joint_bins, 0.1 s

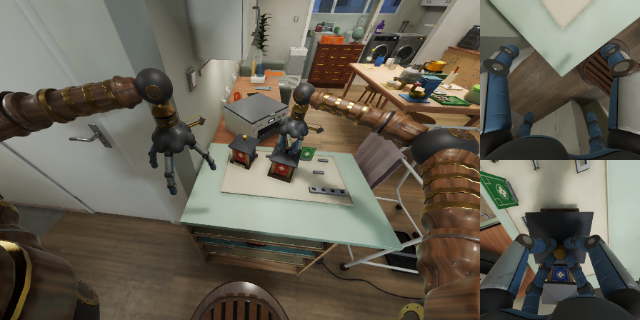R joints 40 90 -88 89 90 -91 -65, 757 -214 187, 0 1 -100, -40 92 1, 28, tips 0 -23 178, 24 0 178, 0 25 179, -24 0 178. L joints 60 98 -76 129 105 -95 160, 515 232 297, 0 0 -100, 0 -100 0, 195, tips 0 110 179, 110 0 179, 0 -110 179, -110 0 179. Torso joints 262. Base. Camera 119 4 729, 71 3 -71, 5 -100 0

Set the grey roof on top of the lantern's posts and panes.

128 128 128 128 128 128 128 42 128 126 128 130 128 128 128 130 128 126 128 128 128 128 128 128 128 128 128 255 128 128 128 128 128 128 128 128 128 128 128 128 128 128 128 128
